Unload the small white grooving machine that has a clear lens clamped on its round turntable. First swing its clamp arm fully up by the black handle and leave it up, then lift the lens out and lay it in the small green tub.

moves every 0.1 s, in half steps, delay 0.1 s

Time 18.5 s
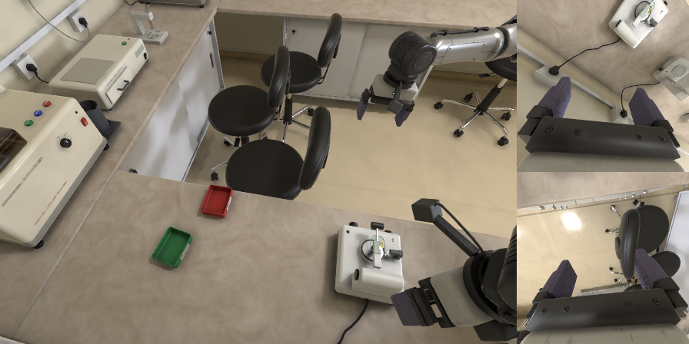C554 R575640391488599491402489516094e660597414 L555609271490599508597508525094e622595226

hold
B505500500
B518500500
B534500500
B546500500
B549500500
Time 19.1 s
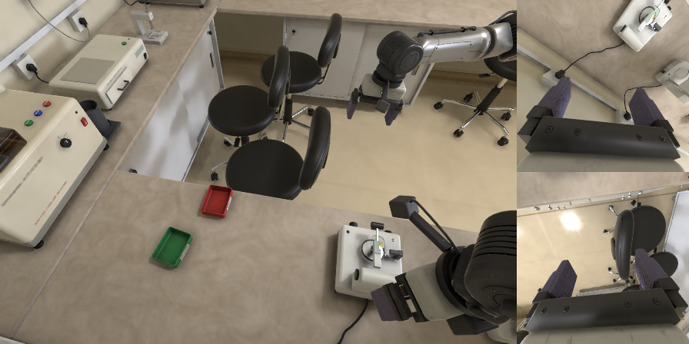C554 R562639394487599491402489516094e648597417 L543609274490599508597508525094e610595229

B544500500
B531500499
B514500499
hold
hold
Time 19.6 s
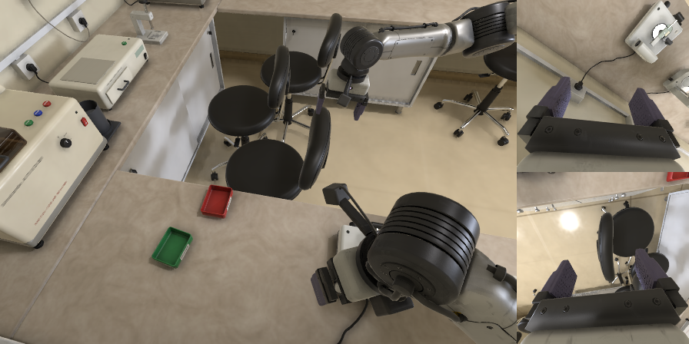C554 R549639397488599491402489517094e634597420 L529609278490599508597508525094e596595232

hold
hold
hold
hold
L513516513507504499460
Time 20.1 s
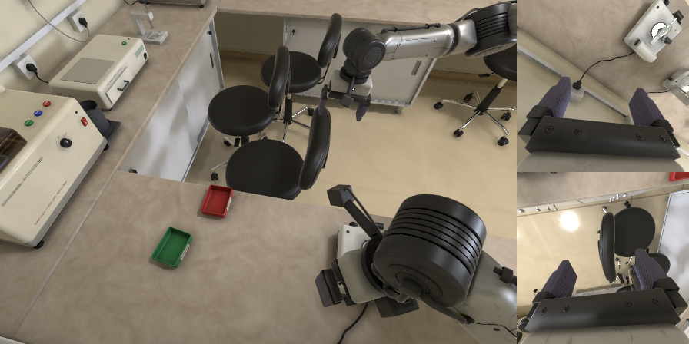C554 R549640397487599491402489517094e635597420 L530609277490599508597508525094e597595232

L528536529513508499460
L545558543521514499460
L553568551527516499500
L557574556528518497467
L557574559530518496500
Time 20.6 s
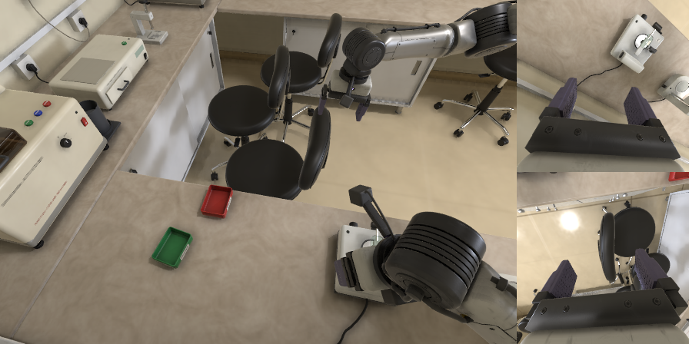C554 R549640397488599491402489517094e635597420 L541624289494596528599503513067e609605234

L557572559530518496500
L559572557530518496500
L560574556530518499500
L560574556530516499500
L560572556528516497500
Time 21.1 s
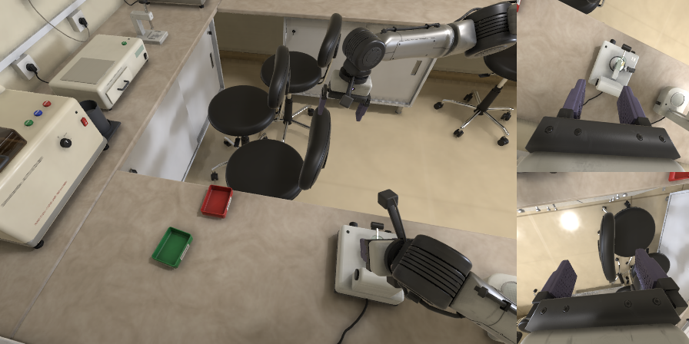C554 R549640397488599491402489517094e635597420 L557644305503584554600499497052e625614238

L559570557530518496500
L559570554528518497500
L555566550527516499500
L543550539521512499500
L528534526514508497500
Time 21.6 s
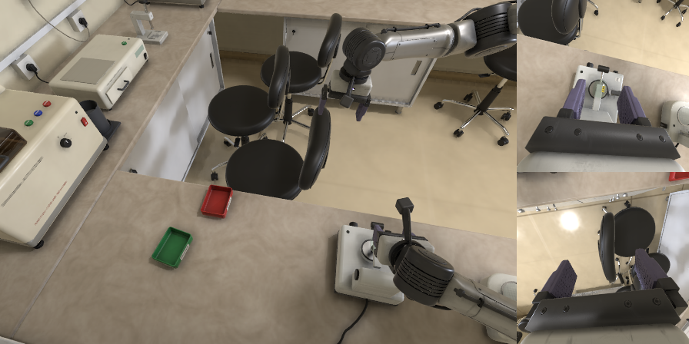C554 R549640397488599491402489517094e635597420 L571662318514568572598500481052e635618246

L514518514507506499500
L506508506
L501502501501500501500
hold
hold
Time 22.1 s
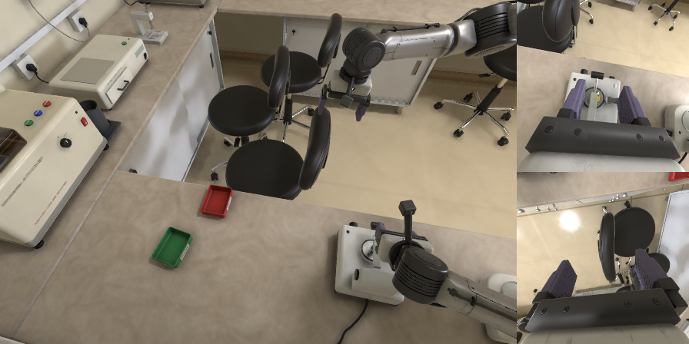C554 R549640397487599491402489517094e635597420 L573664320516566574598500479052e636619247

hold
L499516507497500500500
L497534514494500500500
L496550521492500500500
L493558521490500501500
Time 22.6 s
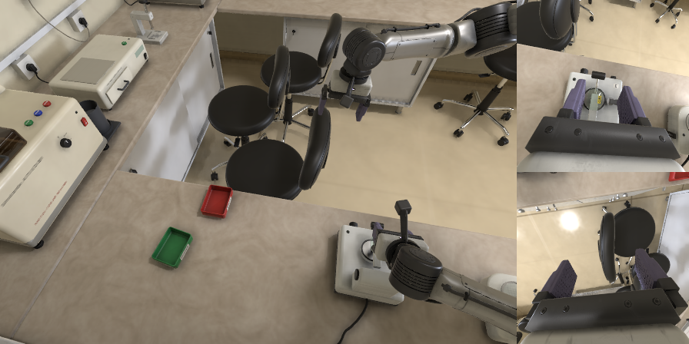C554 R549640397487599491402489517094e635597420 L573671323516568571598499479052e634619251

L494552514
L500542506496500501500
L500534500
L500524500
L499512499
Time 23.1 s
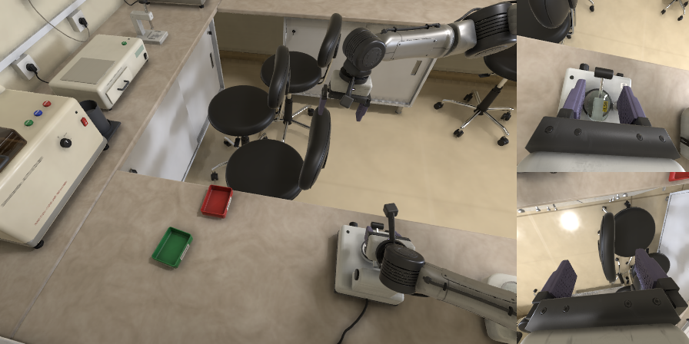C554 R549640397487599491402489517094e635597420 L572682325515571569598499479052e631619256

hold
hold
L500500500500500500480
hold
hold
hold
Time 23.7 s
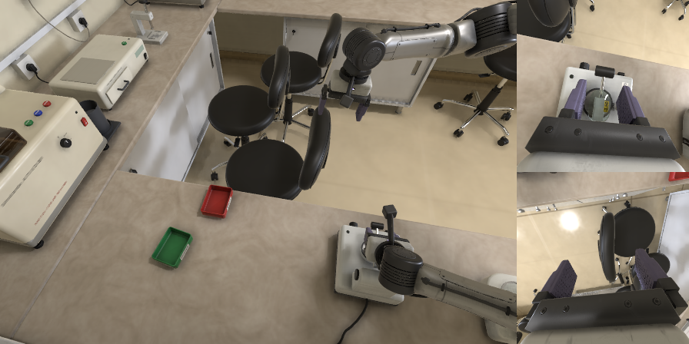C554 R549640397487599491402489517094e635597420 L572682325515571569598499479041e631618256

hold
hold
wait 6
R501502496500500500460 L500498500
R509512483493500501460 L500480500
R519524468484500501460 L500458500
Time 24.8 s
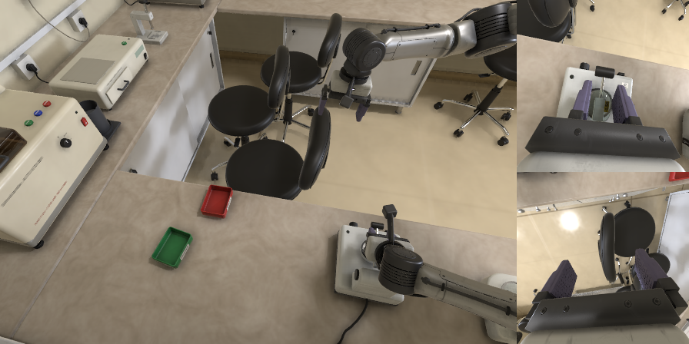C554 R550640395487599489402489517090e635598419 L572681325515571569598499479035e631619256

R530538451476500501460 L500432497e507500470
R536548437469500502500 L494416494501496501500e506498466
R538552430465500504500 L476418481503486500500
R540552430463500502500 L462436467503476500500
R540552430465500501500 L448462456503468500500
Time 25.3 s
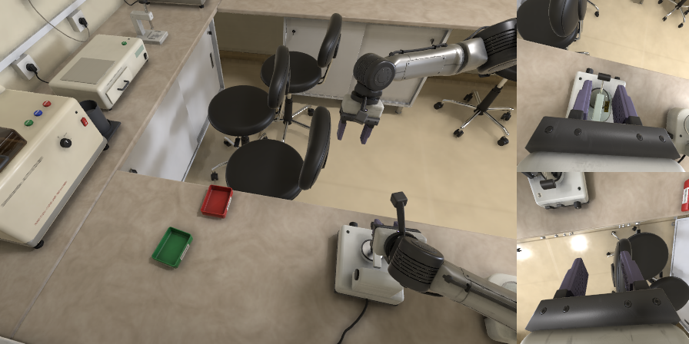C554 R559653379485591461402493519050e646607413 L568661321508570571599500489035e634618248

R540552430466500502500 L444484451506464500500
R542552428465500504500 L443496450504464501500
R542552431465500504500 L444498448504464501500
R540550430463500502500 L444498448504464501500
R539550431466500502500 L443498447503464500500
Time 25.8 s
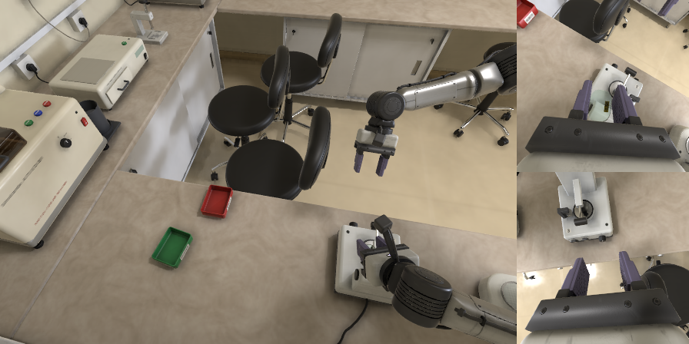C554 R571667360484573434402497521050e657615402 L552659307483567572598500522035e636618245

R535550430469500502500 L444498448503464500500
R526548432472500503500 L444496448503464503500
R512538446480500503500 L445496450503464503500
R503526463490500501500 L448496453503466500500
R496514482496500501500 L458498463503474500500
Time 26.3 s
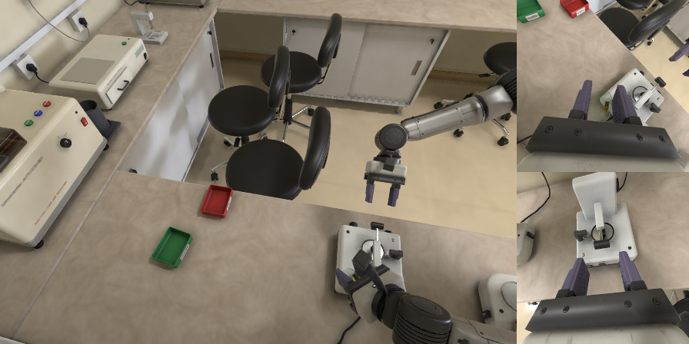C554 R576678344482557420402500521050e658618390 L538658293460565565585500552035e635618245

R497508491 L469498474501482501500
L485500487
L497500497500496500500
L501500499
hold
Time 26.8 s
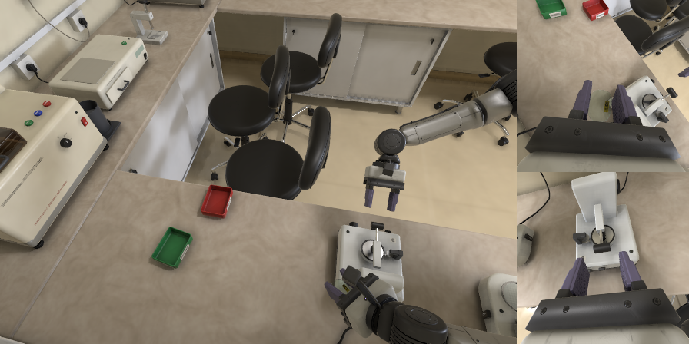C554 R576679343482556419402500521050e657618389 L534658290455565562580499560035e635618246

hold
hold
R497510486
R495520469
R489526455497500500500
R489530452
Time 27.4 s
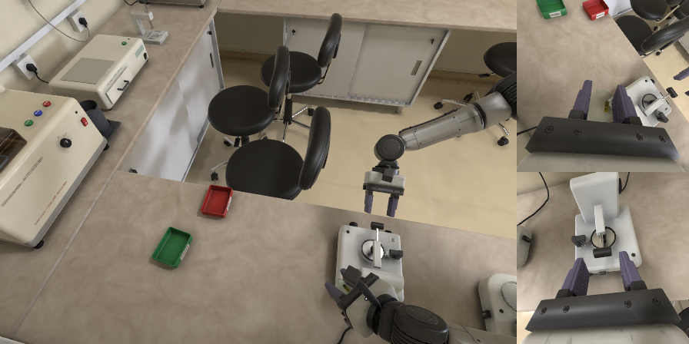C554 R575683337482555419402500521050e654617385 L534658290455565561580500560035e635618246

R492528460
R493520470
R496512484
hold
R500500500
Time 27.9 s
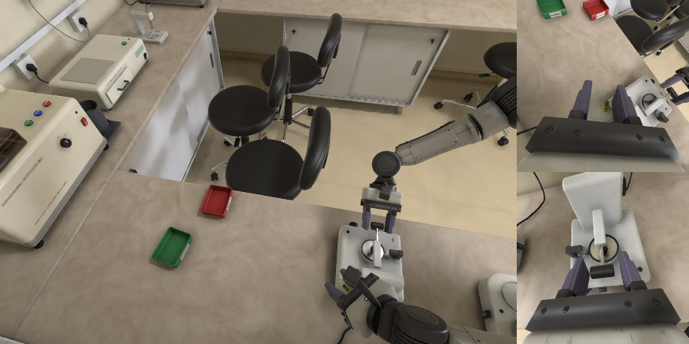C554 R573687331482555418402500521050e648616379 L534658290455565561580500560035e635618246

R501500501501500499479
hold
hold
hold
hold
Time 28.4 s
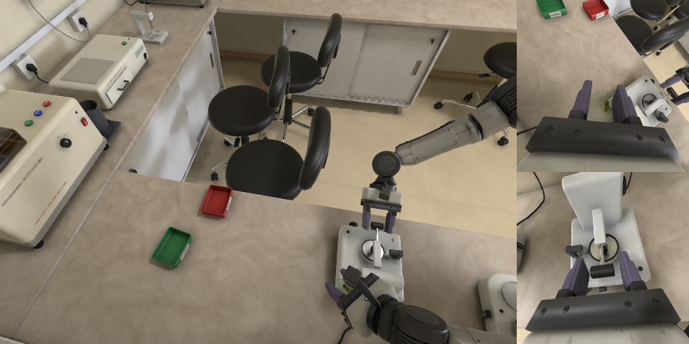C554 R573687331483556419402501521043e648616379 L534658290455565561580500560035e635618246

hold
hold
hold
R499496499
R497478497503500500500
R497458491507500499500
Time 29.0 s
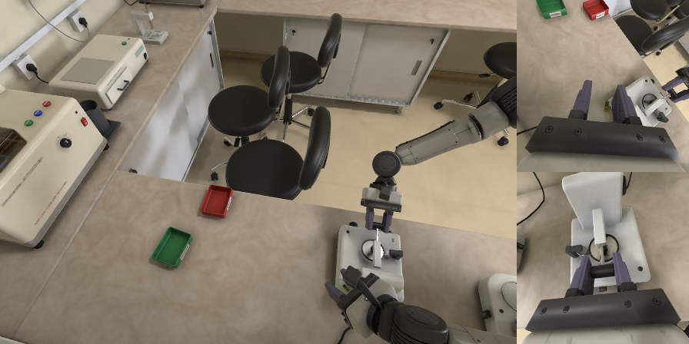C554 R573687331483556419402501521032e650616379 L534658290455565561580500560035e635618246

R495442483511500497500
R493434473511498497500
R491436462511498497500e506502509
R489442455514500497500
R488450448514500497500
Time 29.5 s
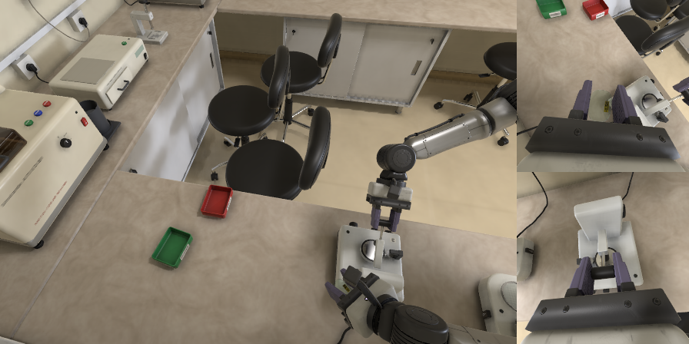C554 R572671324484565426402500521032e654618382 L534658290455564562580500560035e635618246

R486458443511498497500
R489472452509498497500
R492484463507500499500
R493490473506500500500
R495494474504498499518
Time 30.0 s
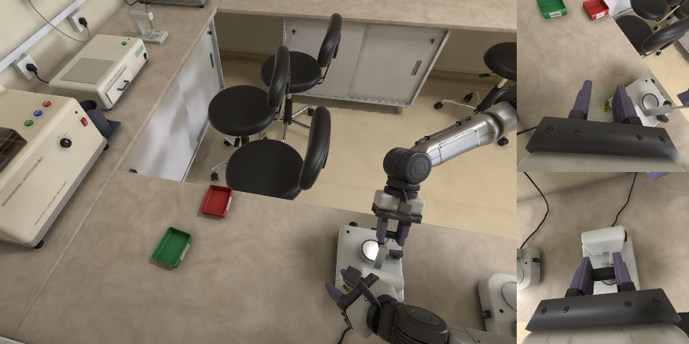C554 R569663312485572432402500522032e650617375 L534658290455565561580500560035e635618246

R496496484
hold
hold
hold
hold
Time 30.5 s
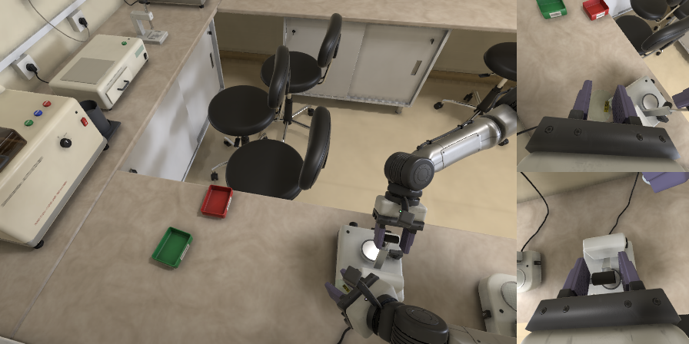C554 R569662309486573433402500521050e649616374 L534658290455565561580500560035e635618246

R500498503
R503486514
R507470527
R512454544500502500500
R515440555499504501500
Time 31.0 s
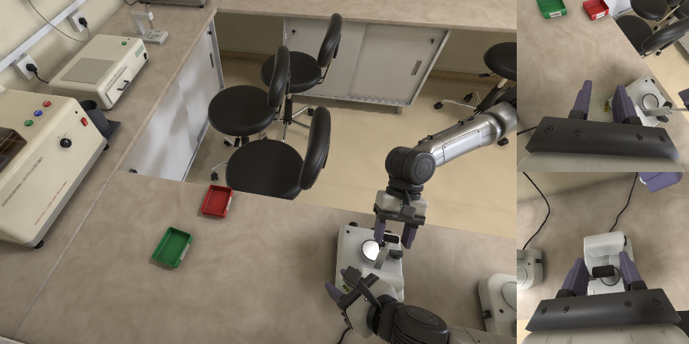C554 R570657313486573433402500521050e651617379 L534658290455565562580500560035e635618246

R521434561496506501500
R523432561493510501500
R526434561490512501500e543504550
R525434560489512503500
R523436561491512503500
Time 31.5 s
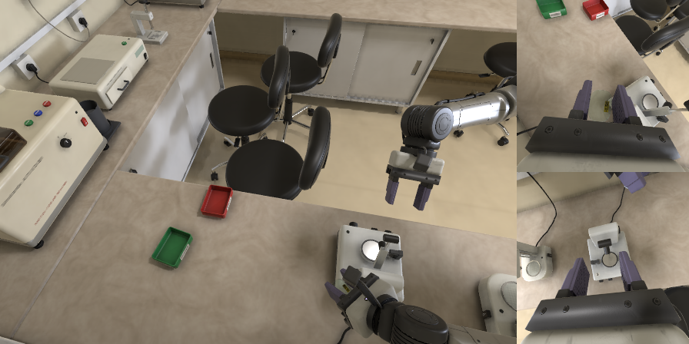C554 R575639330479569431404500529050e662619392 L534658290455565561580500560035e635618246

R522438557491512503500
R518452544491510503500
R512468530494506500500
R507484513497502500500
hold
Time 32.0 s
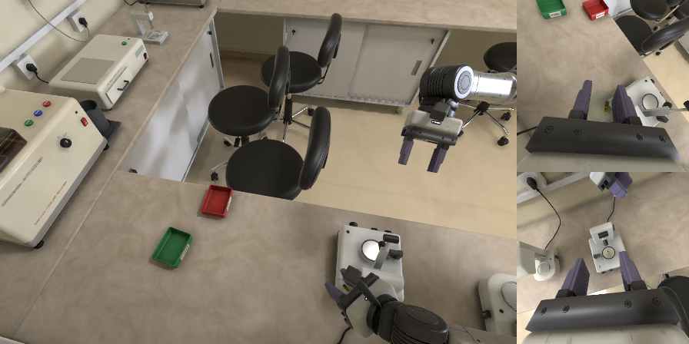C554 R580627342472564429407500537050e669618398 L534658290455565562580500560035e635618246

R500500500
hold
hold
B505500499
B513500497
B524500494
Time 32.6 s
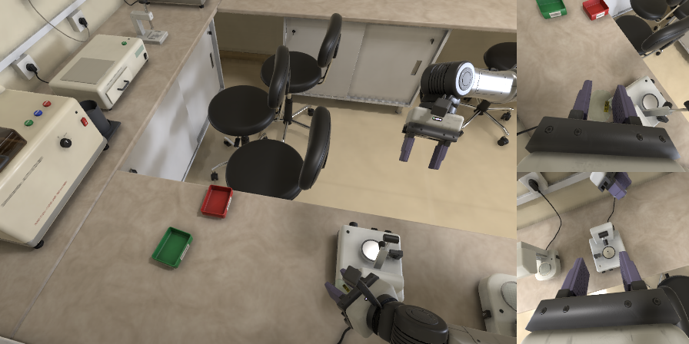C554 R579627342471564429407500538050e667618399 L533658290455565562580499560035e632618247

B534500491
B543500489
B550500488
B556501486
B561502485
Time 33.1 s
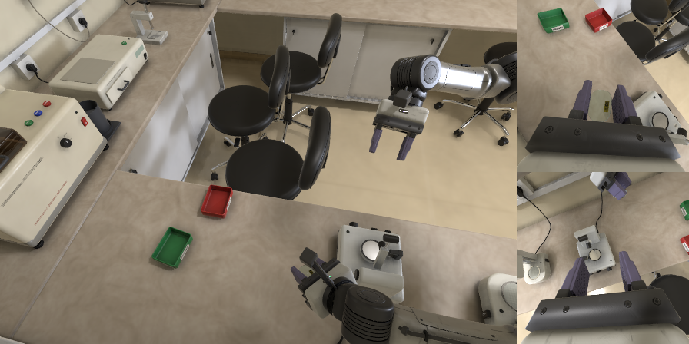C554 R559626351469564430409500541050e647618404 L511658301457564563583500556035e606618254

B565503484
B567504483
B568505483
B568505483
B566506483
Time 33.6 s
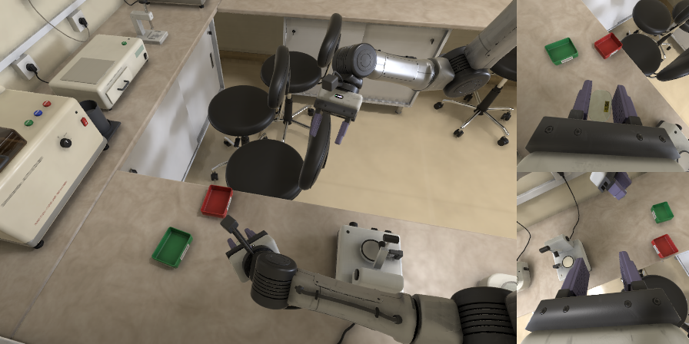C554 R526626365464564432412500547050e617618413 L474658317461564566586500551035e566618265

B562507484
B556507486
B550507488
L503502500 B543506489
B534505491
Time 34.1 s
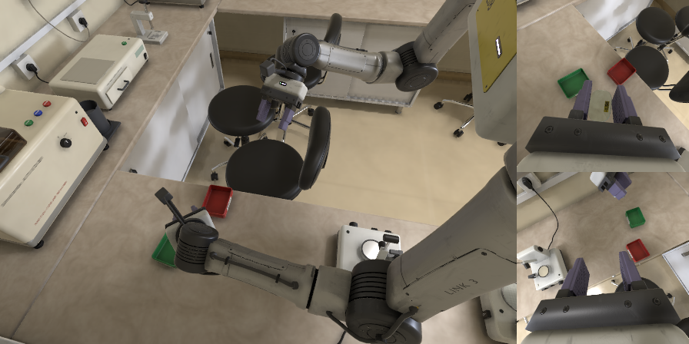C554 R497626377461564434414500551050e592618419 L443658332465565568589500546035e534618274

B525504493
B516502496
hold
hold
hold
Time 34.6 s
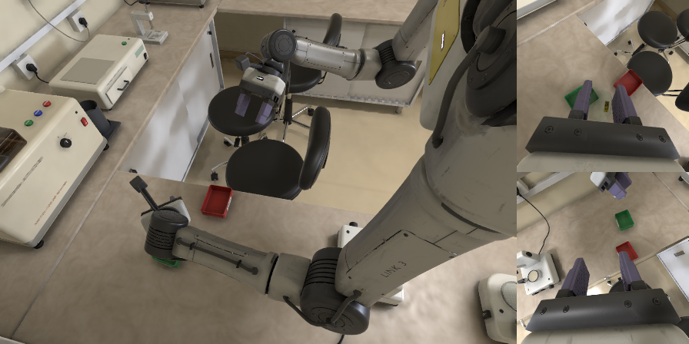C554 R488626381459564435415500553050e586618421 L433658337466564568589500545035e526618277

hold
hold
hold
hold
R500504500 L500504500
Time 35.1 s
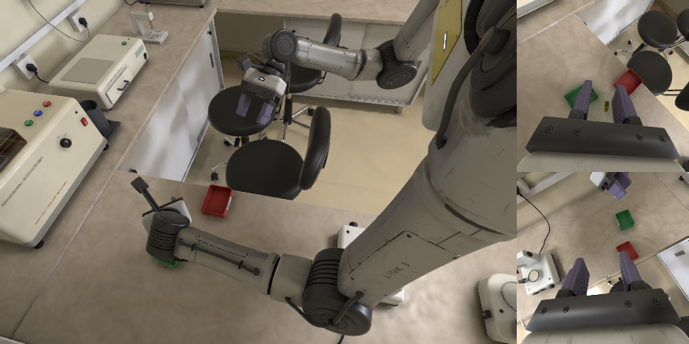C554 R489626381460564435415500553050e586618420 L434658337466565568589500545035e526618277

R500514500e500514500 L500514500e500514500
R500528500e500530500 L500528500e500530500
R500540500e500540500 L500540500e500540500
R500550500e501542499 L500550500e500542503
R500550500e501542499 L500550500e500542503
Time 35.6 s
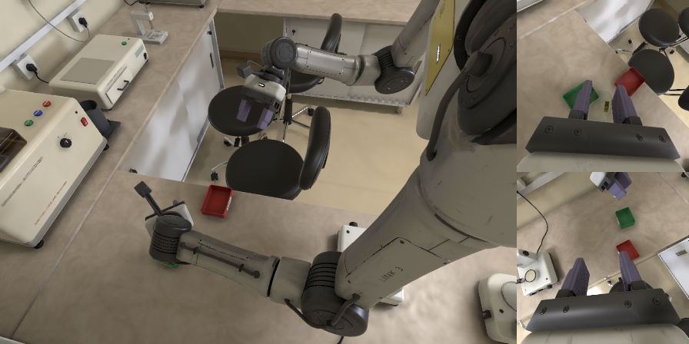C554 R489634381459564435415500553050e586626420 L434665337466565568589500545035e525626277

R501544499e501542499 L500544500e500542500
R500542500e500542500 L500542500e500542500
R500542500e500542500 L500540500e500542500
R500542500e500542500 L500542500e500542500
R500542500e500542500 L500542500e500542500
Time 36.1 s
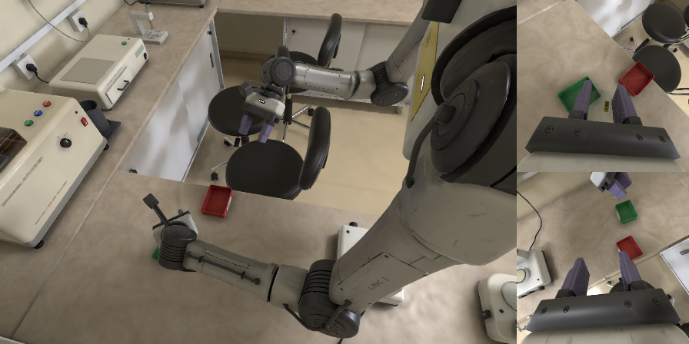C554 R489646381459564435415500553050e586637420 L434677337466564568589500545035e525637277

R500540500e500542500 L500540500e501542499
R500540500e500542500 L500540500e501542499
R500534500e499542501 L500534500e500542497
R500520500e497532503 L500520500e501534496
hold
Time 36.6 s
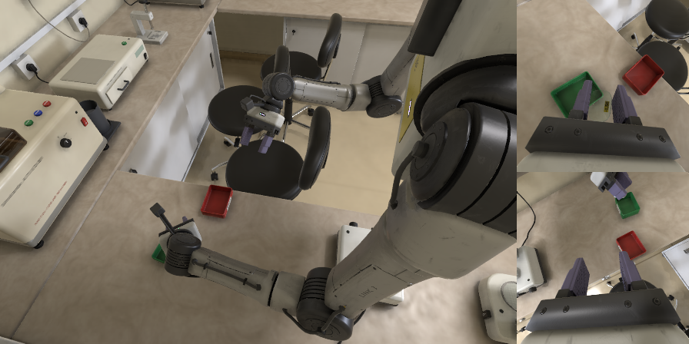C554 R489656381460564435415500553050e586648420 L434688337466565568589499545035e526648277

hold
hold
hold
R500502500
L499502499500498500500
L494504497500492500500
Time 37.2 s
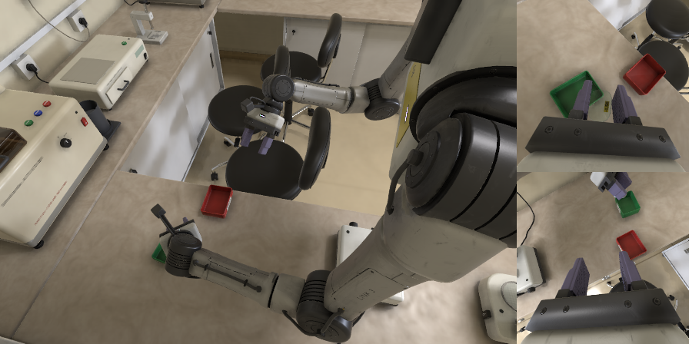C554 R489656381460564435415500553050e586648421 L434688337466565568589500545035e526648277

L492506494499484499500
L487510493499476499500
L483510491499470499500
L480510488497468497500
L479510490496468499500
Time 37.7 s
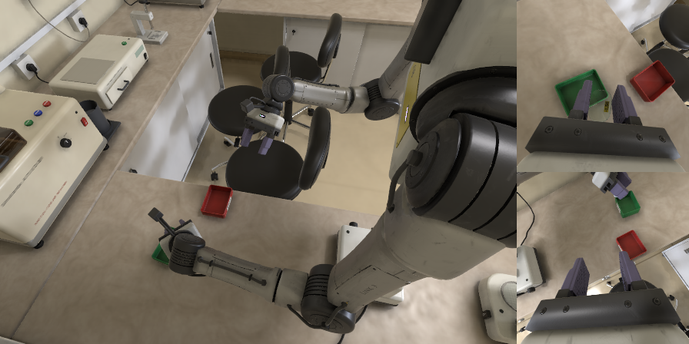C554 R489656381460564435415500553050e586648421 L430690335454566560579499562035e529650283

L479512490497468500500
L482512490499468499500
L483510489499468499500
L485508490497472500500
L487506493497478500500
